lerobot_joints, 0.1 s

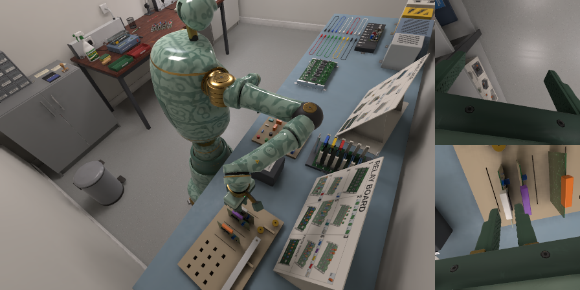R joints 93 52 100 122 64 103 -142, -51 -565 956, -1 -1 -100, -91 -42 1, 21. L joints 14 -3 -22 91 42 -122 65, 398 105 706, 0 0 -100, 0 100 0, 110. Torso joints 326. Base. Camera -166 -869 1697, 16 62 -77, 89 -42 -15
{"right_j1.pos": 93.2, "right_j2.pos": 52.4, "right_j3.pos": 99.8, "right_j4.pos": 121.6, "right_j5.pos": 63.8, "right_j6.pos": 102.9, "right_j7.pos": -141.5, "right_grip.pos": 19, "left_j1.pos": 14.4, "left_j2.pos": -2.7, "left_j3.pos": -22.4, "left_j4.pos": 91.2, "left_j5.pos": 42.5, "left_j6.pos": -122.3, "left_j7.pos": 64.9, "left_grip.pos": 100, "t1.pos": 326.1, "forward.pos": 0.0, "left.pos": 0.0, "turn_left.pos": 0.0}

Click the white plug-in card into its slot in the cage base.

{"right_j1.pos": 91.8, "right_j2.pos": 52.3, "right_j3.pos": 103.4, "right_j4.pos": 121.2, "right_j5.pos": 66.7, "right_j6.pos": 100.3, "right_j7.pos": -140.2, "right_grip.pos": 19, "left_j1.pos": 14.4, "left_j2.pos": -2.6, "left_j3.pos": -22.4, "left_j4.pos": 91.2, "left_j5.pos": 42.5, "left_j6.pos": -122.3, "left_j7.pos": 64.9, "left_grip.pos": 100, "t1.pos": 326.0, "forward.pos": 0.1, "left.pos": 0.0, "turn_left.pos": 0.0}
